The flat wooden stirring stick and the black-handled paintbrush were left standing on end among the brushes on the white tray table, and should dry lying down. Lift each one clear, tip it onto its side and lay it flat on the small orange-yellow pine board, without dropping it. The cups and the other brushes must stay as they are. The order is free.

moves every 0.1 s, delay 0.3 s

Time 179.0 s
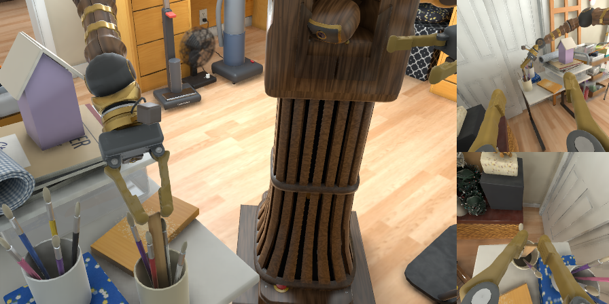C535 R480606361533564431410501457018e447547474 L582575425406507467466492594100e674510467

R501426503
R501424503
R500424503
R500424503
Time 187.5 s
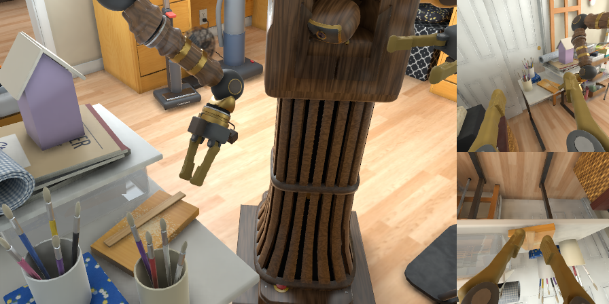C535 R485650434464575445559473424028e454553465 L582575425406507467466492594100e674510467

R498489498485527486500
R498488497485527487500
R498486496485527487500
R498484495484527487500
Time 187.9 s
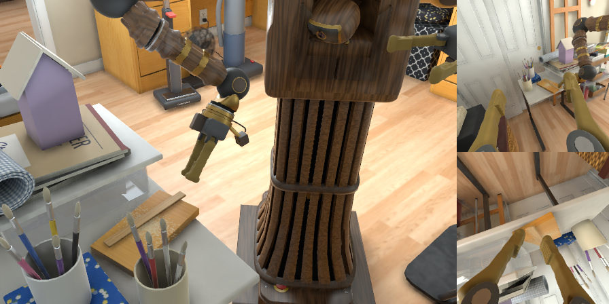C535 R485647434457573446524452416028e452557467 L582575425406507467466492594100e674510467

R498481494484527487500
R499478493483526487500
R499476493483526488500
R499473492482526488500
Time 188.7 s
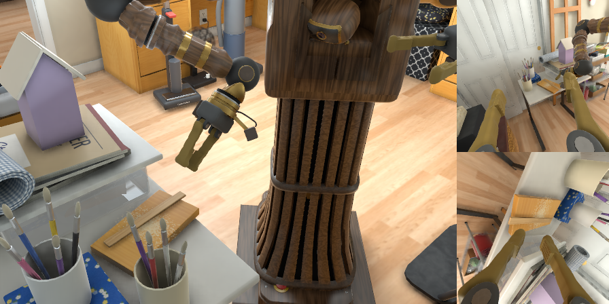C535 R483635429447568450461428443028e448560470 L582575425406507467466492594100e674510467

R500462483480525489500
R500460480480525489500
R500459476480524489500e512479488
R500458471479524489500e517471485
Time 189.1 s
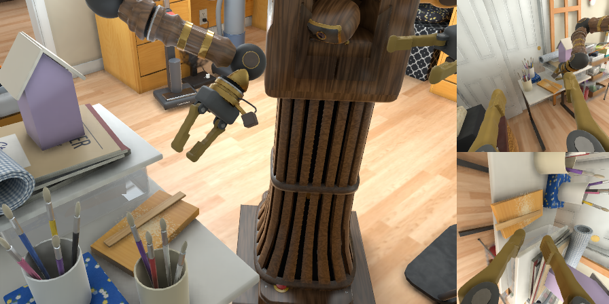C535 R483624424442565452439426473028e448559471 L582575425406507467466492594100e674510467

R499459466479524489500e522464483
R497461461478524489500e525463483
R495464455478523489500e525472483
R492469450477523490500
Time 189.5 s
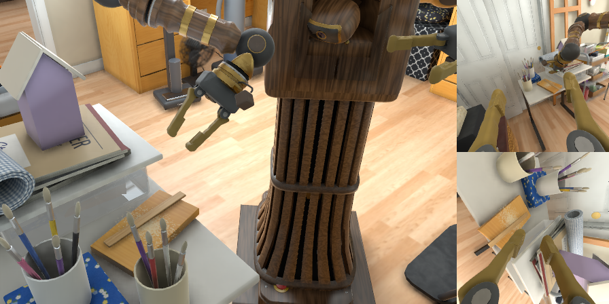C535 R483611416437562454427432508028e451553469 L582575425406507467466492594100e674510467

R487477446477522490500
R482486443477522490500
R475497443476521490500
R470507445476521490500
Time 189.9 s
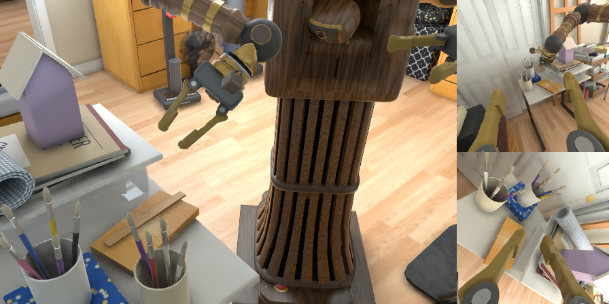C535 R481600401432559456427447543028e457542465 L582575425406507467466492594100e674510467

R465516450476520491500
R463523456477519492500
R464526464479517493500
R467526472482514494500
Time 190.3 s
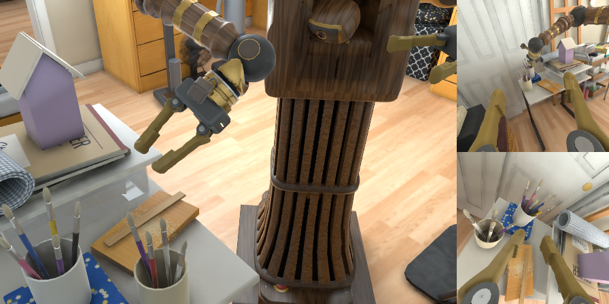C535 R473599382428556459436470571028e462544460 L582575425406507467466492594100e674510467

R473522480486510496500
R480517488490507497500
R488511494494504499500
R494506498
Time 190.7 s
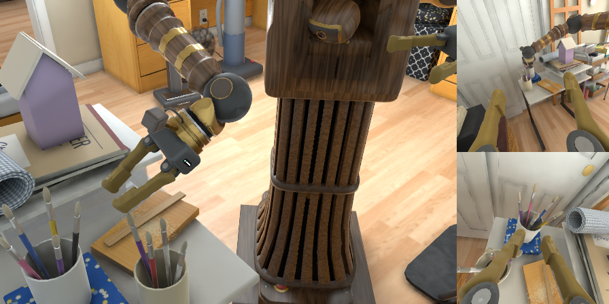C535 R462607369425553461450493586028e465552456 L582575425406507467466492594100e674510467

hold
R499501502499500500500
hold
hold
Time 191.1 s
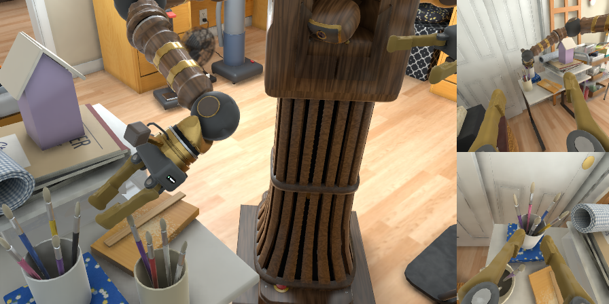C535 R458610367423552462455499589028e466556454 L582575425406507467466492594100e674510467

R497501501
R494503499
R488507497
R485509495500501500500
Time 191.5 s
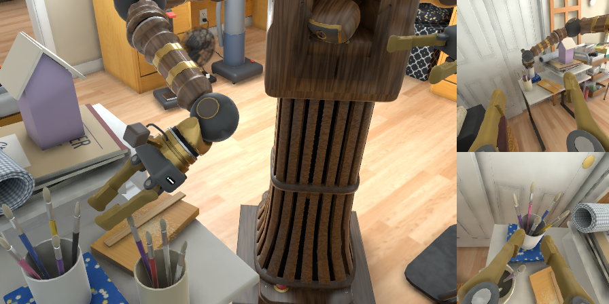C535 R458611366424551461455500589028e466556454 L582575425406507467466492594100e674510467

R484510495
R485508496
R489506498
R492504499
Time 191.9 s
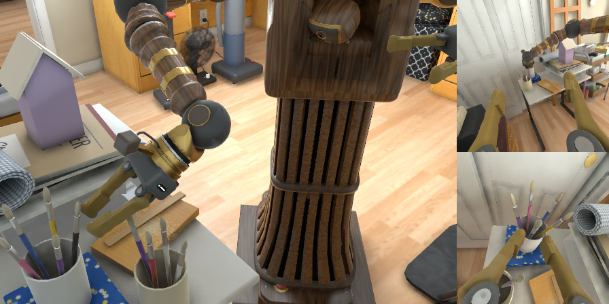C535 R455613365423551461455500589028e466558454 L582575425406507467466492594100e674510467

hold
hold
R499500502
hold
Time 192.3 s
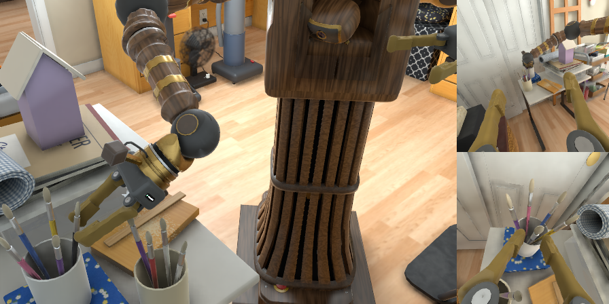C535 R451616363423551462456500590028e467560454 L582575425406507467466492594100e674510467

R500499503500500500471
hold
hold
hold
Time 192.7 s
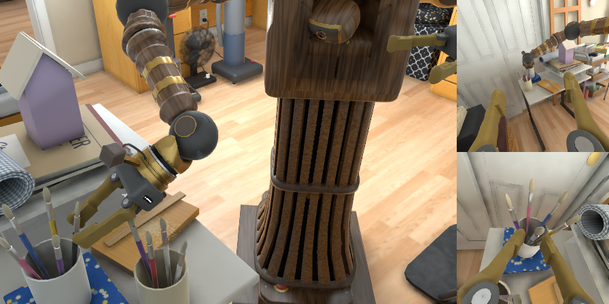C535 R450616363423551462456500590027e467560454 L582575425406507467466492594100e674510467

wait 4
R500496503
R500492503
R500481503
R500468502
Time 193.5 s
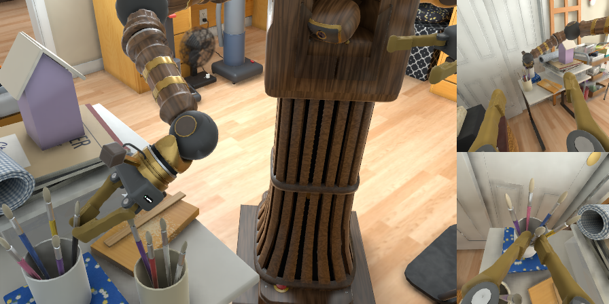C535 R450616363423551462456500590007e467560454 L582575425406507467466492594100e674510467

R500452502
R500440502
R500431503
R500427503
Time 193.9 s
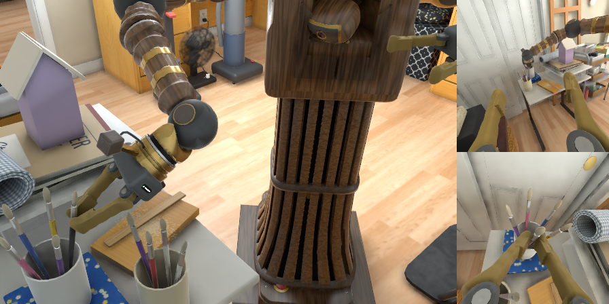C535 R450610363423551462456500590007e466558454 L582575425406507467466492594100e674510467

R500426503
R501426503501500500500
R503433506503498501500
R506442510507495503500
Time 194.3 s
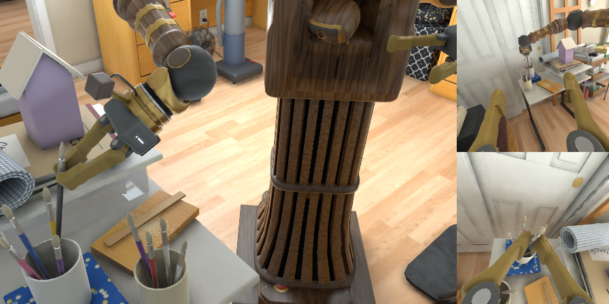C535 R450588363423552462455500589007e465548457 L582575425406507467467492594100e674510467

R511459516512490505500
R516475522518485507500
R519492526522481509500e498497502
R520504528524479510500
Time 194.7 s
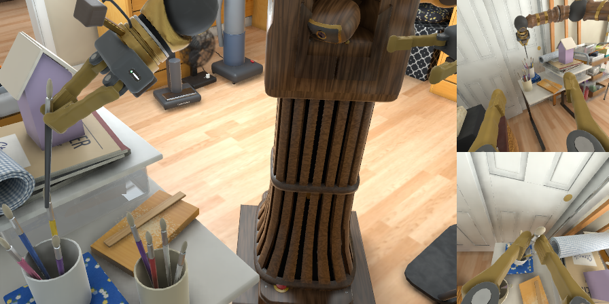C535 R451567364424552462452495588007e465538459 L582575425406507467466492594100e674510467

R519514529525478510500
R519520528526478511500
R517524527526478511500
R516526526526477511500
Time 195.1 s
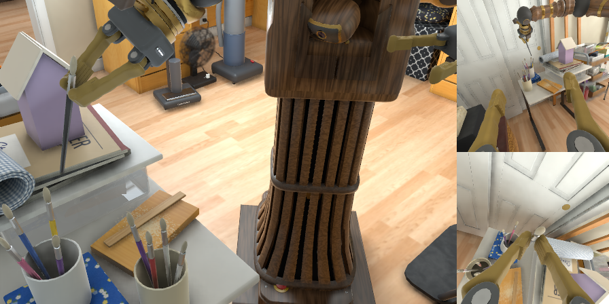C535 R457564371427554458437471572007e462533464 L582575425406507467467492594100e674510467

R515529525525476511500
R514530524525476512500
R513531523524476512500
R512532522524476512500
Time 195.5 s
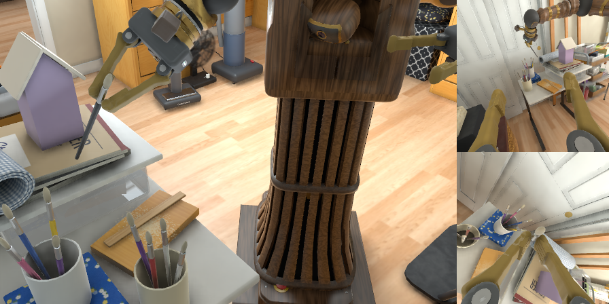C535 R463572379431557456428445543007e457533468 L582575425406507467467492594100e674510467

R512533522523476512500
R511533521523475512500
R511533520523475513500
R510533520522475513500
